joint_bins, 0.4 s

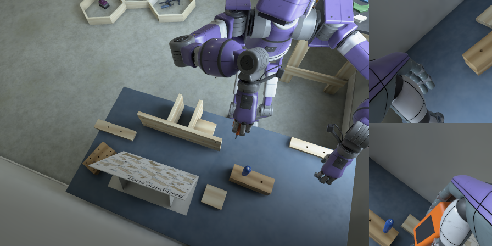R joints 135 40 -74 99 75 -97 64, 550 -135 450, 1 6 -100, 99 -12 1, 31, tips -8 20 120, 17 63 123, 6 70 125, -15 70 122. L joints 107 43 -73 84 73 -73 18, 611 188 228, -15 6 -99, -92 36 16, 44, tips 15 -17 124, 21 -76 125, 4 -76 126, -13 -77 122. Torso joints 423. Base. Camera 891 -244 1194, -40 -12 -91, -12 99 -8

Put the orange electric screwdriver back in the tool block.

140 66 114 60 103 108 168 42 128 128 128 128 128 128 128 128 128 128 128 128 128 128 128 128 128 128 128 116 128 128 128 128 128 128 128 128 128 128 128 128 128 128 128 128
